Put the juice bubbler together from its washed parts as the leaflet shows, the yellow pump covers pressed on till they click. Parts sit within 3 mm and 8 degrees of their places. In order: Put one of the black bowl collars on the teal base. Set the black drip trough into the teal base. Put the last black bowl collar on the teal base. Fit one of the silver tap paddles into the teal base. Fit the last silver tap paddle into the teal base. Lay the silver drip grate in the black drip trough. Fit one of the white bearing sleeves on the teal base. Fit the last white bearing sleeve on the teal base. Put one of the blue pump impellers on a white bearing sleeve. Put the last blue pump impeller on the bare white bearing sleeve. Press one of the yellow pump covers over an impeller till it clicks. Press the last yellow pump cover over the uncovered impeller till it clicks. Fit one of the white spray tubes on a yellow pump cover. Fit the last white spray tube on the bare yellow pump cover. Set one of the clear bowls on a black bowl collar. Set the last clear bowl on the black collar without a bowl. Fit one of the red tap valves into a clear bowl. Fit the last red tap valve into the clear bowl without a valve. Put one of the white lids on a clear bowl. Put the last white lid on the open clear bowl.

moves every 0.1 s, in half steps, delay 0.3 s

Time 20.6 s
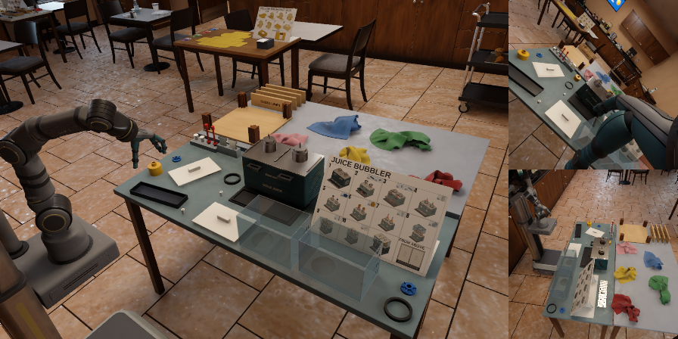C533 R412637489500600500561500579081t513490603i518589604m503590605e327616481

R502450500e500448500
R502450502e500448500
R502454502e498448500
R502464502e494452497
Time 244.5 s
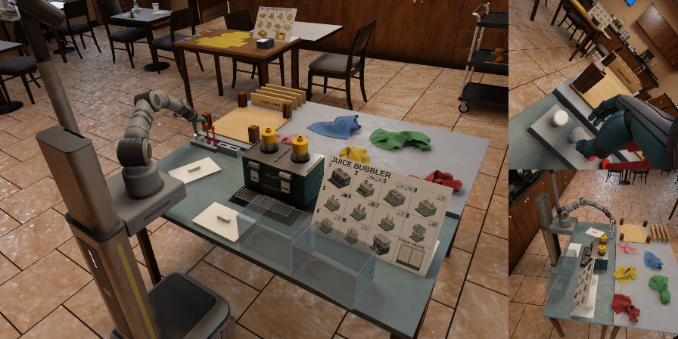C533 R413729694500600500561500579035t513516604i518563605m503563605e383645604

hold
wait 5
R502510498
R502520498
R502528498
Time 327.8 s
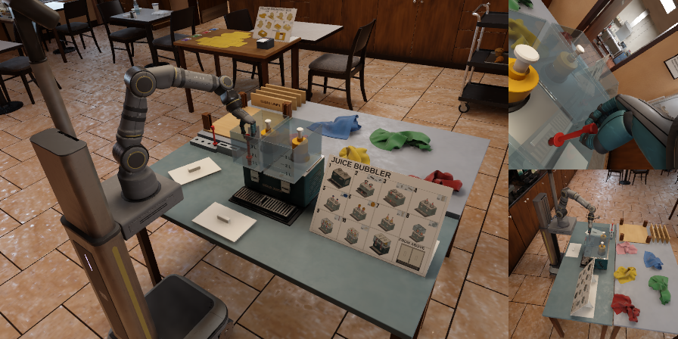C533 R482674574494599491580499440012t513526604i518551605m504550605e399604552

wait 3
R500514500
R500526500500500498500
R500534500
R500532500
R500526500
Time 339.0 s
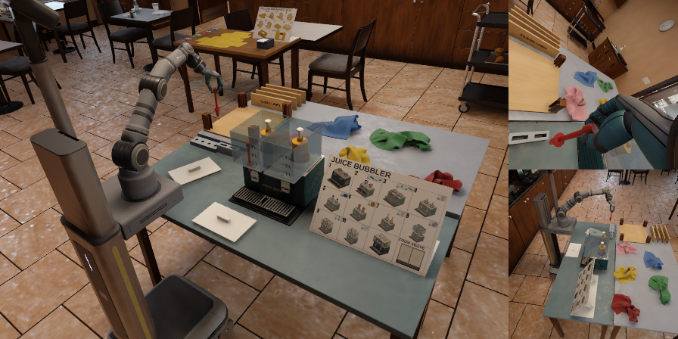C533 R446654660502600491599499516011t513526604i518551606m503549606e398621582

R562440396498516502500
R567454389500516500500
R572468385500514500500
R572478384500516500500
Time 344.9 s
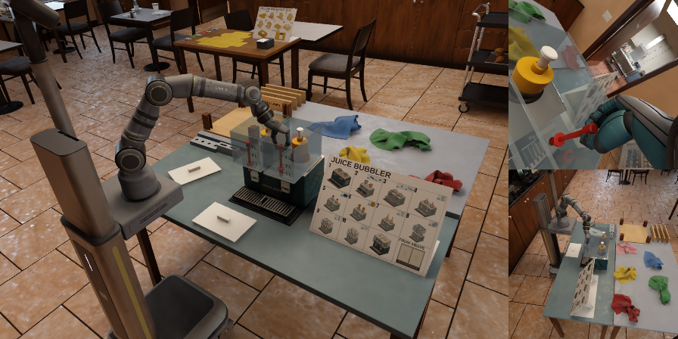C533 R513674551497600491593499462011t512526604i518550605m504548605e414610546

hold
R500514502e505502495
R500526502
R500534502
R500530502
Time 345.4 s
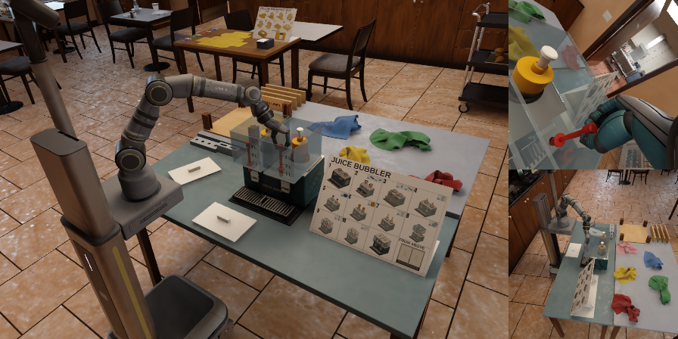C533 R513674551497600491593499462011t513526604i518550606m504549605e414610546

R500524502
R500518500t501508498i499494498m500498499
Rt500503500i500498500m500499500
Rt500499500i500501500m500501500
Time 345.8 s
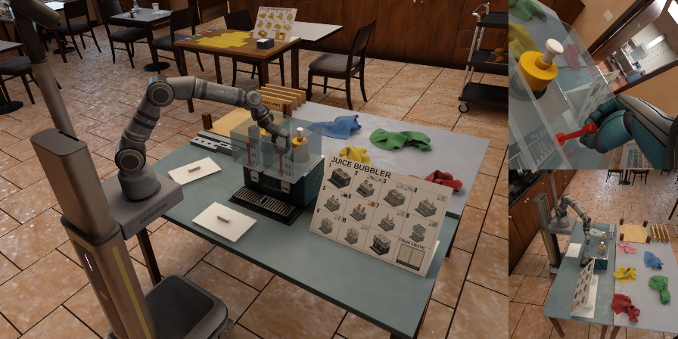C533 R513680551497599490593499462011t513526604i518550606m504549605e415611546

Rt500499500i500501500m500501500
Rt500498500i500502500m500502500
Rt500498500i500503500m500503500
Rt500495500i500507500m500507500
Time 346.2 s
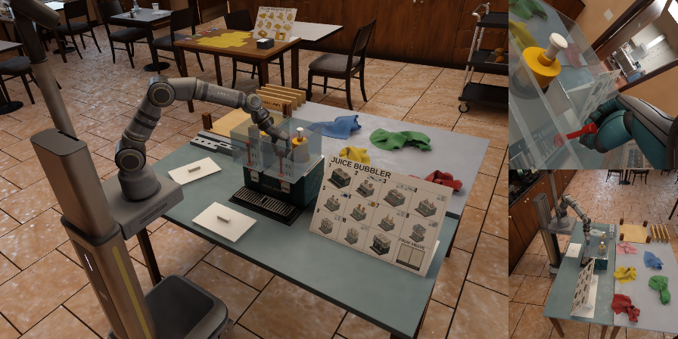C533 R513681551497600491593499462013t512525605i518551606m503550605e416611546

Rm500507500
Rt500498500i499504500
hold
hold
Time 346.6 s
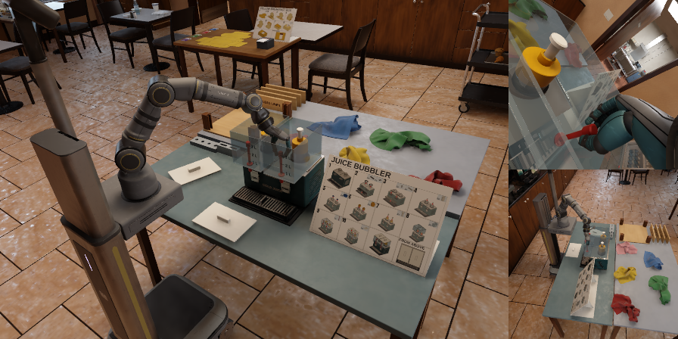C533 R513681551497600491593499462021t512522605i518556606m503554605e416611546

hold
R500482500
R500462500
R502430500
R498410502500498500500m500501500
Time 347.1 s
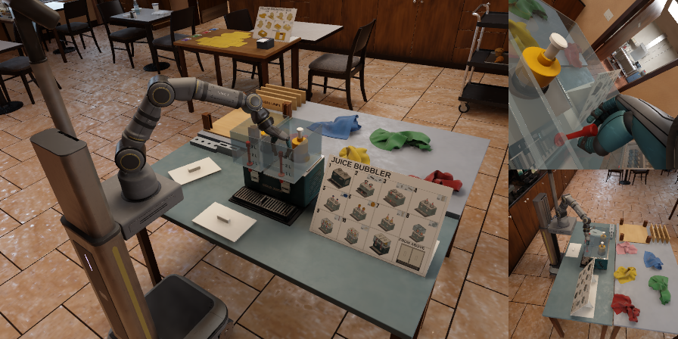C533 R513681551497599491593499462025t512520605i518559606m503558605e416611546

R478400499504490498500
R452406496506480497500
R418426493510468497500
R394450492512460497500
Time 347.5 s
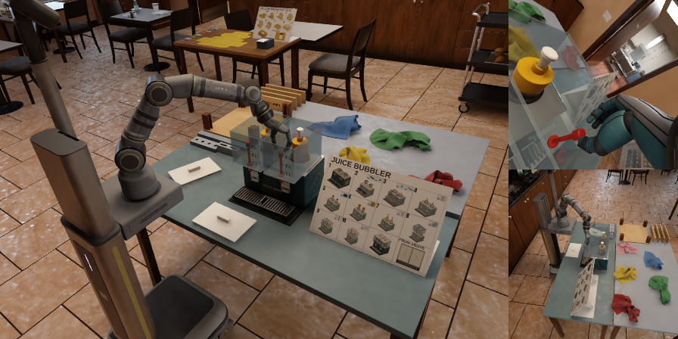C533 R513670551497600491593499463025t512520605i517559606m503558605e412609545

R384490491514456498500
R388528491516454500500
R408570493516454502500
R430600494518454502500
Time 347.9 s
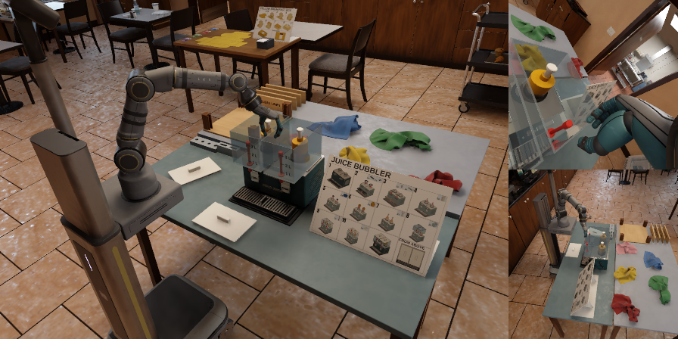C533 R499658550501600496598499480026t512520605i517559606m503559605e393601540

R452620494518454504500
R464628494516456504500
R472630495516456504500
R476630495514456504500
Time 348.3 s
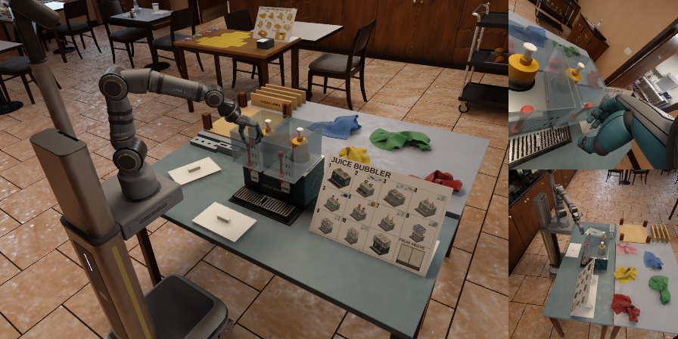C533 R484670549500600506600499508026t512520605i517559606m503559605e384599538

R478626495516456504500
R480618498514458504500
R484600498512464503500
R488580501510470503500
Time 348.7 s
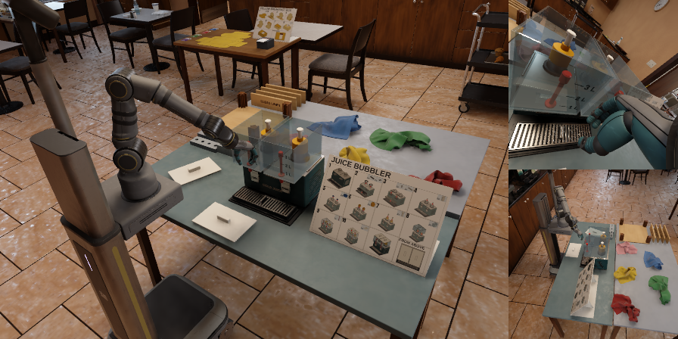C533 R478692548495599514594500533026t512520605i517559606m503559605e395601537

R492556499506478503500
R494540501504486502500
R496524500502492500500
R496516502502494500500
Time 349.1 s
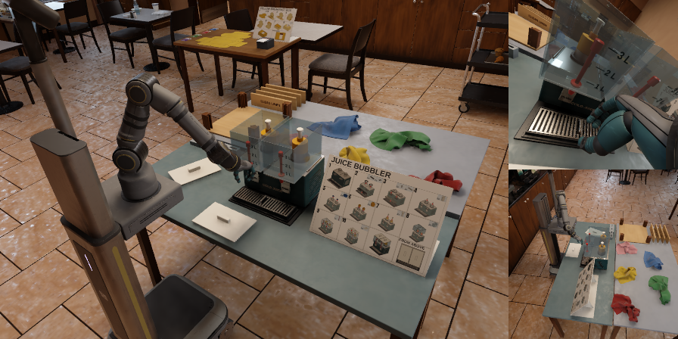C533 R475708548489598519586500552026t512520605i517559606m503559605e409607534

hold
hold
R502500500
hold
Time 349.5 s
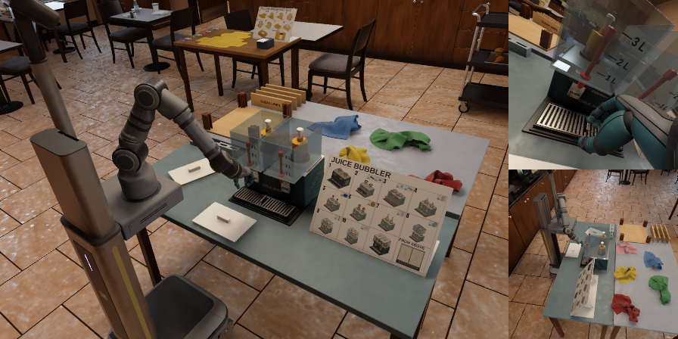C533 R474713548487597520582499557026t512520605i517559606m503559605e412608533

hold
B496500500
B484500500
B470499500
B462499500
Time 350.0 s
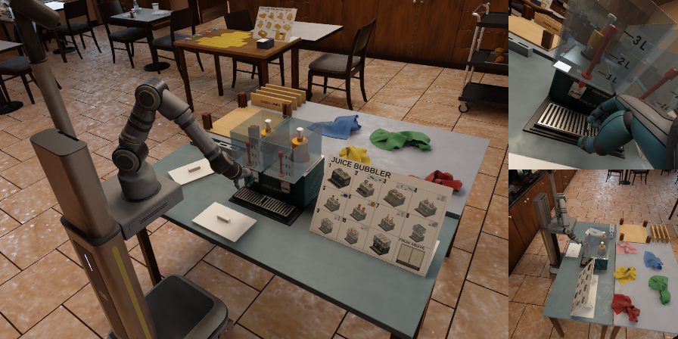C533 R474713548487597520582499557026t512520605i517559606m503559605e412608533

B467499500
B481499500
hold
hold
